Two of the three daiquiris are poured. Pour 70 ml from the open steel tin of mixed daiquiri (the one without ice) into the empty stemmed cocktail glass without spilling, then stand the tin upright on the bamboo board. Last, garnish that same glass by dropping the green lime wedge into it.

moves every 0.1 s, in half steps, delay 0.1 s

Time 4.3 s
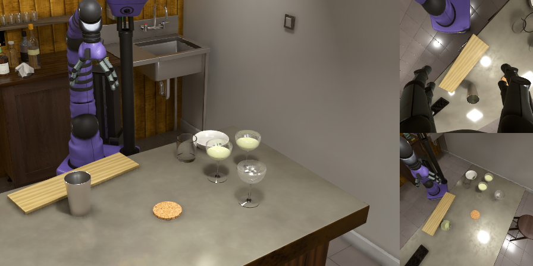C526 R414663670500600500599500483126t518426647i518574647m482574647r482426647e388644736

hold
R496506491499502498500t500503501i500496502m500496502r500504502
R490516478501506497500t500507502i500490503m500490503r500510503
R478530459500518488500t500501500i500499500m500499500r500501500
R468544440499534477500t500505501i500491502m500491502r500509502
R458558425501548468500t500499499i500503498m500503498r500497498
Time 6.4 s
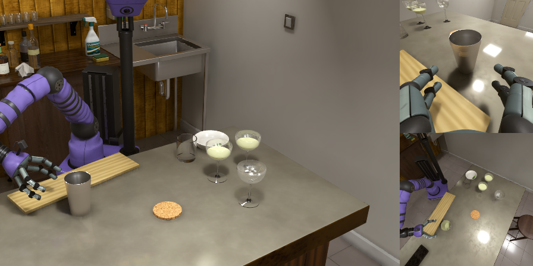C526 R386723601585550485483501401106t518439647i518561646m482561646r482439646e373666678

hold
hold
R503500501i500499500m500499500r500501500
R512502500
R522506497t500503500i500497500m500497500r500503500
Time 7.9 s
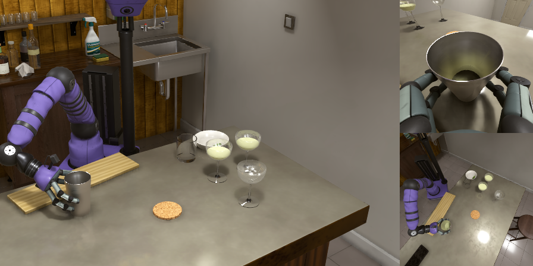C526 R410732598585550485483500401082t518449646i518547646m482547646r482453646e383665678

hold
R500500500t500506500i500495500m500495500r500505500
Rt500506500i500495500m500495500r500505500
Rt500505500i500495500m500495500r500505500
Rt500503500i500495500m500495500r500505500
Rt500504500i500495500m500495500r500505500
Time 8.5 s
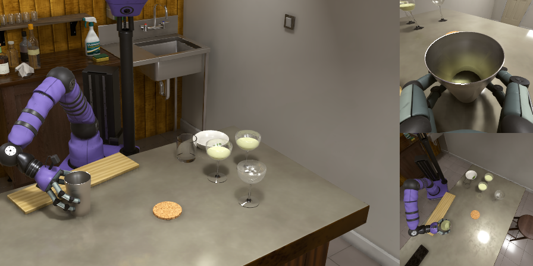C526 R411732598585550485483500402071t518457646i518544647m482544647r482456647e383665678

Rt500504500i500495500m500495500r500505500
Rt500501500i500495500m500495500r500505500
Rt500502500i500496500m500496500r500503500
Rt500509499i500488498m500488498r500512498
Rt500515498i500480497m500480497r500521497
Rt500517497i500477495m500477495r500524495
hold
Rt500514498m500477496
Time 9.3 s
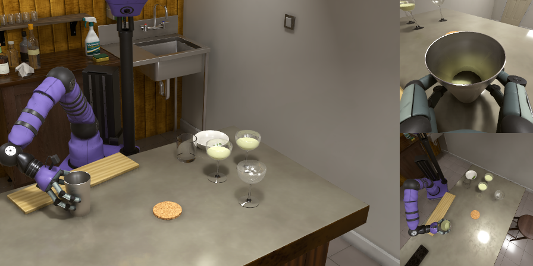C526 R411732598585550485483500402062t518461646i518539646m482539646r482461646e383665678

Rr500522496
hold
R500490500
R503476501
R517460501
R536446500
R560440497
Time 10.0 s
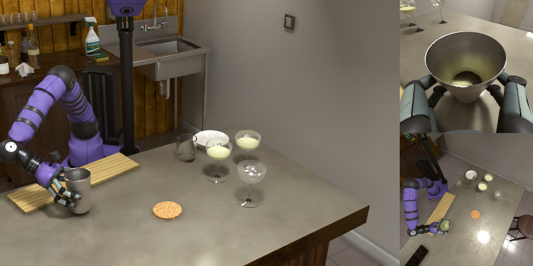C526 R412727598585550485483500402061t518461646i518539646m482539646r482462646e384663679

R580444495
R595450495
R600458496498500501500
R603466497497500502500e543492518
R606470497493500504500
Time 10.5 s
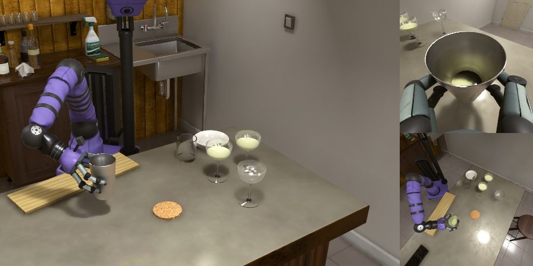C526 R437713596585551485483499401061t518461646i518539646m482539646r482462646e394659686

R608474496489500509500
R606476497484500513500
R607478499479500516500
R609480498478500517500
R607482499479502519500
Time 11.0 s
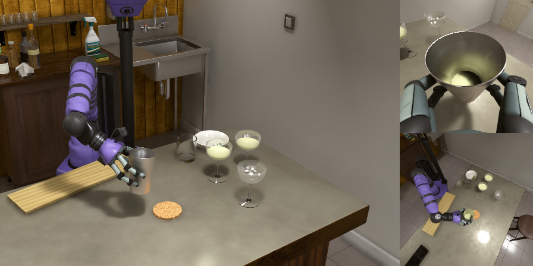C526 R464707595580557479484486402061t518461646i518539646m482539646r482462646e403658690

R607486499477502520500
R611486501474500519500
R609486502473500520500e570516512
R609488502474500522500
R610492504472500523500
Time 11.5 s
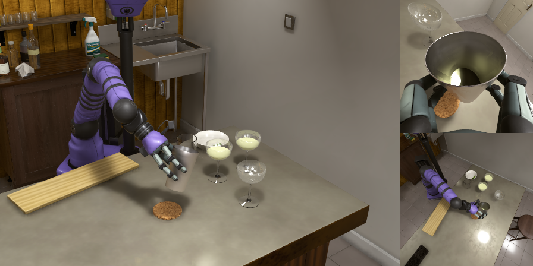C526 R497703595567565463490460409061t518461646i518539646m482539646r482462646e423662694

R606494505472500523500
R604494509470500524500
R596498511472502523500t500517497i500475495m500475495r500524495
R583500513474502519500
R562502514480500513500
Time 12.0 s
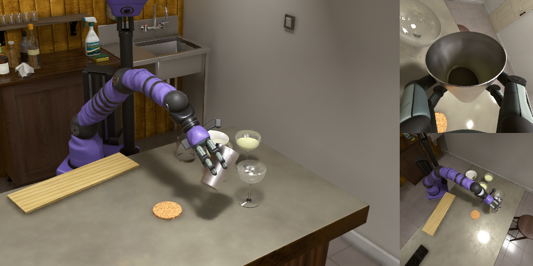C526 R525703596552566446501436423061t518461646i518539646m482539646r482462646e444675696

R541502516488500508500
R525502512493500504500
hold
hold
hold
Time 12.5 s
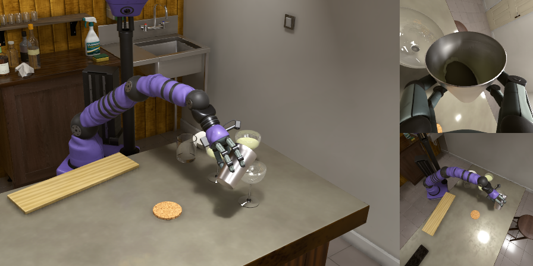C526 R533704599548564440505430429061t518461646i518539646m482539646r482462646e449678698

hold
hold
hold
hold
hold
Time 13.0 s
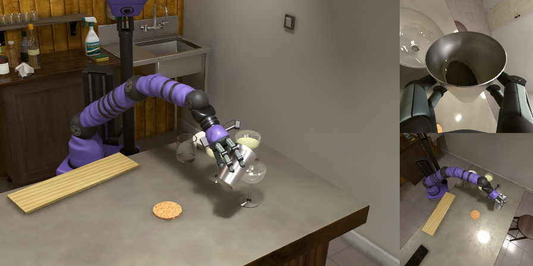C526 R533704599548564441505430429061t518461646i518539646m482539646r482462646e449678698

hold
hold
hold
hold
hold
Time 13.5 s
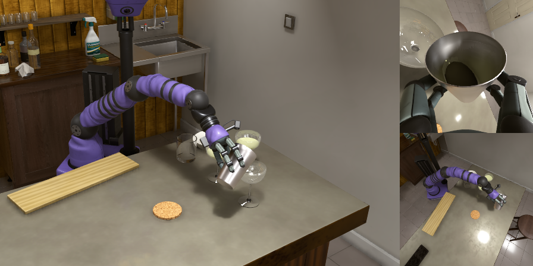C526 R533704599548564441505430428061t518461646i518539646m482539646r482462646e449678698

hold
hold
hold
R500498500493500507500
R500498500485500514500
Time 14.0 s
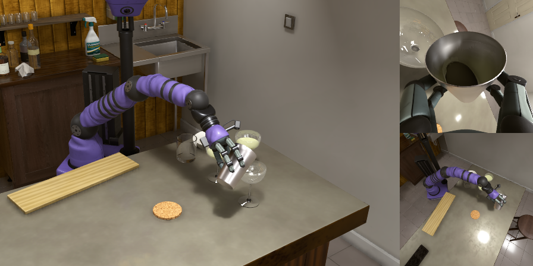C526 R533704599548564441505430428061t518461646i518539646m482539646r482462646e449678698

R503498501482500517500
R500496500479500516500
R500494500479502516500
R502492503483502514500
R501494502488500510500
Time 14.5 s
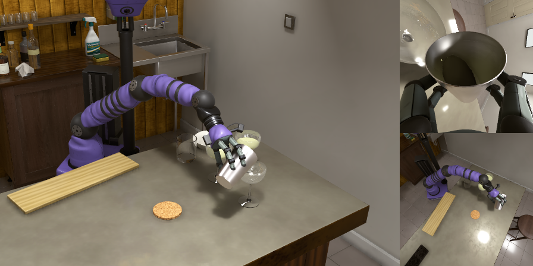C526 R533703598539560430516421441061t518461646i518539646m482539646r482462646e453680702

R500496500493500507500
R500496500496500505500
R502496503495500503500
R499494503495500503500
R499494503495500503500
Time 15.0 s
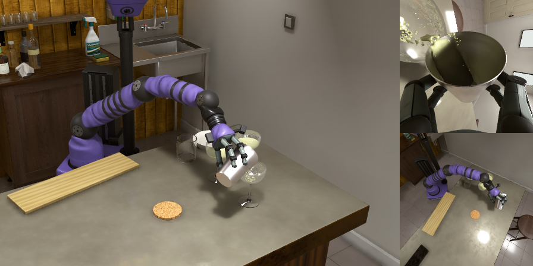C526 R533702598535557426521418447061t518461646i518539646m482539646r482462646e455681704

R498496501495500503500
R501496502496500505500
R501494502496500505500
R500496500495500503500
R499496503495500503500
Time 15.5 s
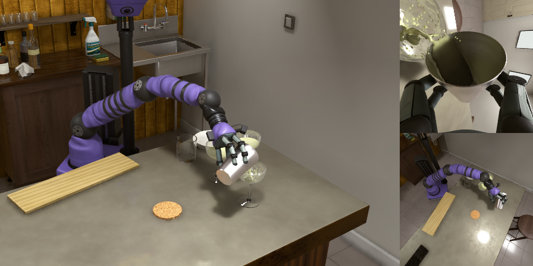C526 R534701599533555423524417451061t518461646i518539646m482539646r482462646e456682705

R501496504495500503500
R499498503495500503500
hold
R501496502498500504500
R501496502496500505500
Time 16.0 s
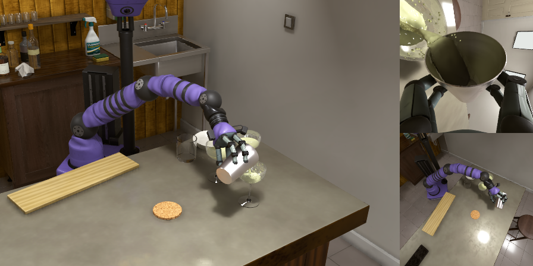C526 R534701599531553421527415454061t518461646i518539646m482539646r482462646e457682707

R501498502495500503500
R499496503497500502500
hold
hold
hold
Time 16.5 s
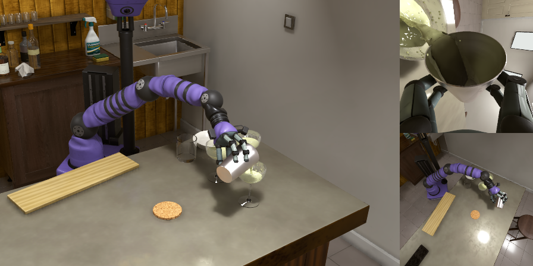C526 R534700599530551419529415457061t518461646i518539646m482539646r482462646e457682708

hold
hold
hold
hold
hold
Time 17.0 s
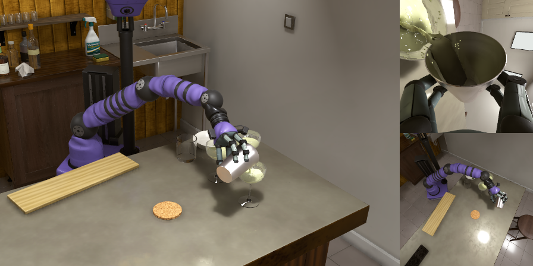C526 R534700599530551419529415457061t518461646i518539646m482539646r482462646e457682708

R497502499506500494500
R496506498514500488500
R494508494521500484500
R496510493523500480500
R494508494526500478500
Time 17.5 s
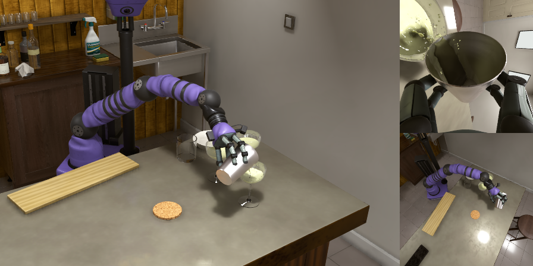C526 R533702598535557426521418447061t518461646i518539646m482539646r482462646e454681703

R489504495528500477500
R481502496528498477500
R474500500528496477500
R464496507528494477500
R452500515528492477500e444452498
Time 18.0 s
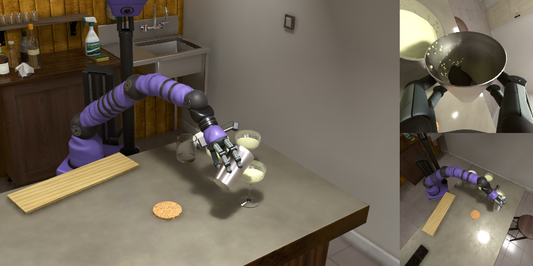C526 R530704598548565441507430429061t518461646i518539646m482539646r482462646e447676698

R437510527529492479500
R426518537529492479500
R417518545527492480500
R413518550525490484500
R412518555523490485500
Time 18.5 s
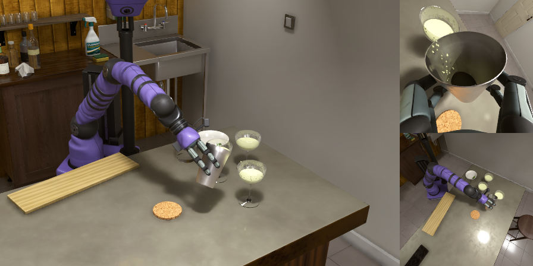C526 R513707606565566462500451413061t518461646i518539646m482539646r482462646e426661700

R412518555525492486500
R413516557523492487500
R416516558523492487500
R414516559523492487500
R414516559522492490500
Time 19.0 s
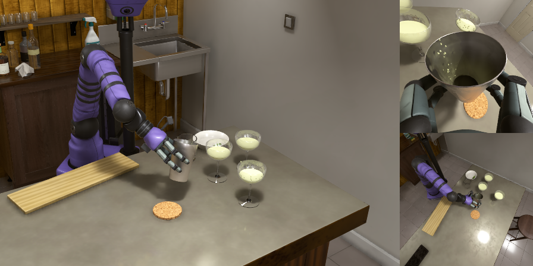C526 R489712622576562481501470405061t518461646i518539646m482539646r482462646e407651706

R417516559522492490500
R417516559522492490500
R417516559522492490500
R416516562522492490500
R415516560519492492500
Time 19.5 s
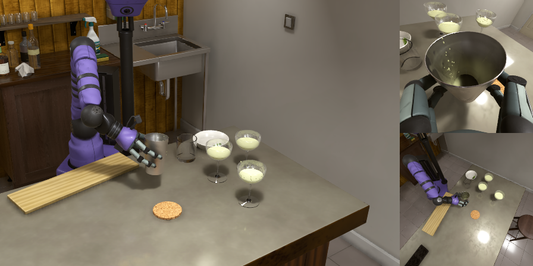C526 R467716639584555498505489401061t518461646i518539646m482539646r482462646e396647714

R414516559514492496500
R413514557509490499500
R411514554506490501500
R413516550501490502500
R421518547501492502500
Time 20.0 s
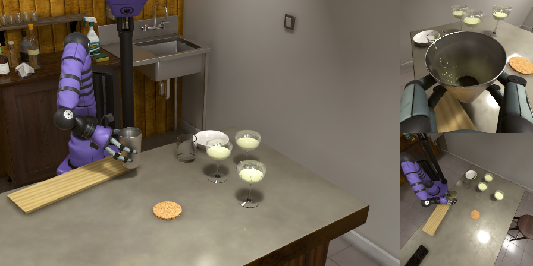C526 R441720657586551510513499401061t518461646i518539646m482539646r482462646e388645722

R434520541501494502500
R446520531501494502500
R461520521
R472520516
R483518511501498502500
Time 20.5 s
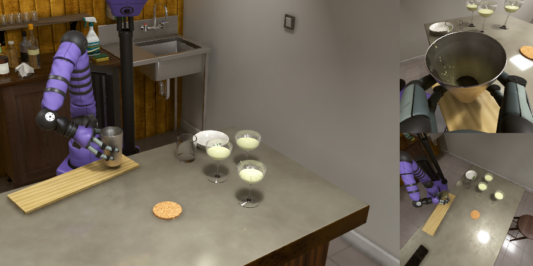C526 R426726666585551514517499401061t518461646i518539646m482539646r482462646e386645723

R490516507
R496510501
hold
hold
R500502500t500513498i500481497m500481497r500519497
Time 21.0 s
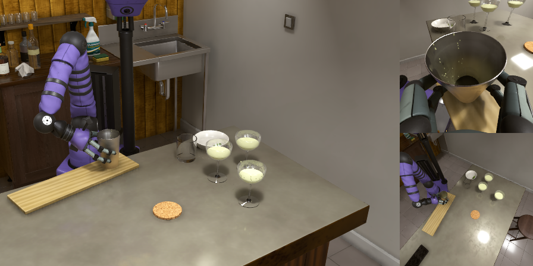C526 R424728667585551515518499402061t519461646i518539646m482539646r482462646e386645722

Rt500504500i500493500m500493500r500506500
Rt500499500i500501500m500501500r500499500
Rt500499500i500501500m500501500r500499500
Rt500499500i500501500m500501500r500498500
Rt500498500i500502500m500502500r500498500
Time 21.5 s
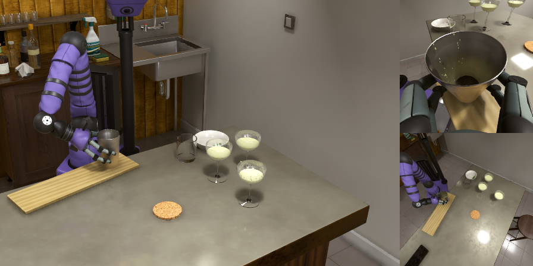C526 R424729667585551515518499402065t519460646i518541647m482541647r482460646e386645722

Rt500494500i500505500m500505500r500494500
Rt500491500i500509500m500509500r500491500
Rm500507500
hold
hold
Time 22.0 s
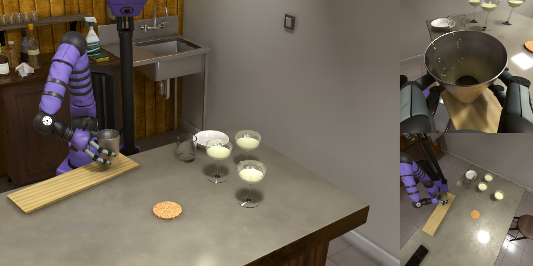C526 R424729667585551515518500402082t519451646i518549647m482549647r482451647e386645721

hold
R498496501t500498500i500502500m500502500r500498500
R490484499t500494500i500506500m500506500r500494500
R479470497r500494500
R465450494
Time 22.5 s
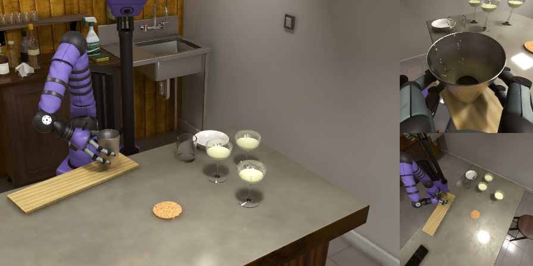C526 R423726667585551515518500402091t519446646i518553647m482553647r482447647e386645723

R455428494
R455402496498500504500
R466386503496500508500t500507500i500498500m500498500r500503500
R509386521491498515500t500513500i500492500m500492500r500509500e488498584
R556398535488498522500t500514500i500488500m500488500r500512500
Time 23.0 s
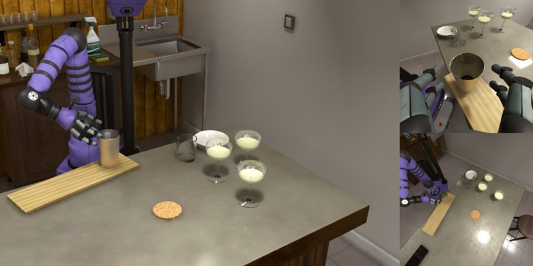C526 R413705666583554514517498402093t519446646i518555647m482555647r482445647e384644733

R592420545483496525500t500507500i500488500m500488500r500512500
R611444549479496530500t500503500i500488500m500488500r500512500
R621460550479496533500t500502500i500488500m500488500r500512500
R624470550480496532500t500504500i500488500m500488500r500512500
R626476549480494532500t500508500i500488500m500488500r500512500
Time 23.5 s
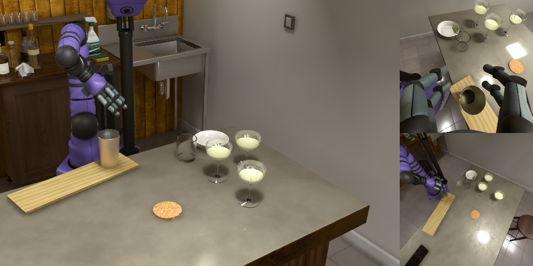C526 R440685679562578504524486404060t519460646i518536647m482536647r482464647e381646757

R626476549479494530500t500512500i500488500m500488500r500512500
R627478551481494529500t500512500i500489500m500489500r500510500
R627482551483492528500t500512500i500495500m500495500r500505500
R627488551483490525500t500501500i500497499m500497499r500502499
R627496551485490522500t500505499i500490497m500490497r500510497
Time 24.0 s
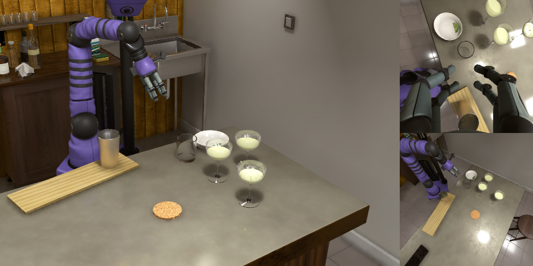C526 R474680693537593492535478409029t519476646i518522647m482522647r482478647e390644745

R625508552486492519500t500504500i500499500m500499500r500501500
R623522549488492518500t500505499i500495499m500495499r500505499
R619540546488490515500t500500501i500503501m500504501r500497501
R611560545489490512500t500500501m500503501
R593584540490492511500r500497501
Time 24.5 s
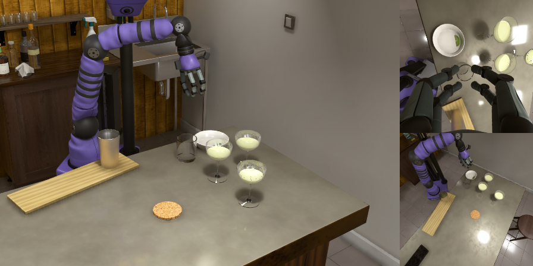C526 R504685705522596483546475415021t519480646i518517645m482517646r482483645e411648719

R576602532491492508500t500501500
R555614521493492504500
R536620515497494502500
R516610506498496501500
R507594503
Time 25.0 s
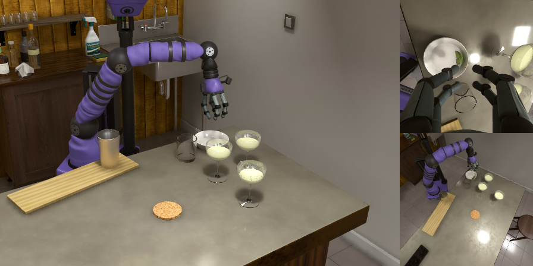C526 R523713712516596478554473420023t519480647i518519646m482520647r482480646e431658714

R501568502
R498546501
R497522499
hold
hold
